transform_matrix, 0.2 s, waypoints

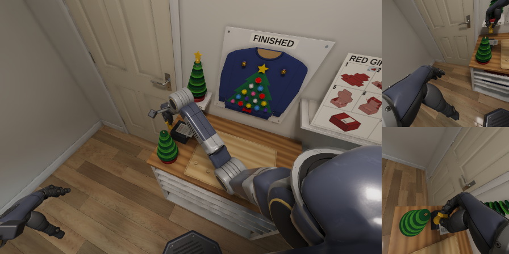R 604 -118 304, 0 0 -100, 99 17 0, 5, tips 15 36 124, 23 55 126, 6 56 125, -10 43 56, -22 42 50. L 332 272 366, 0 -26 -97, -100 0 0, 96, tips 15 12 123, 21 -106 124, 4 -106 125, -13 -107 122, -28 -104 102. Base. Head -22 50. Camera 104 -28 855, 60 -24 -77, -37 -93 0
right matrix: -0.166 0.986 0.000 0.604 0.986 0.166 -0.001 -0.118 -0.001 0.000 -1.000 0.304; gripper: 0.005; thumb: 0.015 0.036 0.124; index: 0.023 0.055 0.126; middle: 0.006 0.056 0.125; ring: -0.010 0.043 0.056; little: -0.022 0.042 0.050
left matrix: -0.002 -1.000 -0.002 0.332 -0.966 0.003 -0.258 0.272 0.258 0.002 -0.966 0.366; gripper: 0.096; thumb: 0.015 0.012 0.123; index: 0.021 -0.106 0.124; middle: 0.004 -0.106 0.125; ring: -0.013 -0.107 0.122; little: -0.028 -0.104 0.102
base: 0.000 0.000 0.000
head: -0.384 0.872

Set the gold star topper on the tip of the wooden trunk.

right matrix: -0.165 0.986 0.002 0.604 0.986 0.165 -0.002 -0.118 -0.002 0.001 -1.000 0.301; gripper: 0.000; thumb: 0.016 0.053 0.118; index: 0.021 0.045 0.122; middle: 0.006 0.049 0.122; little: -0.022 0.041 0.051
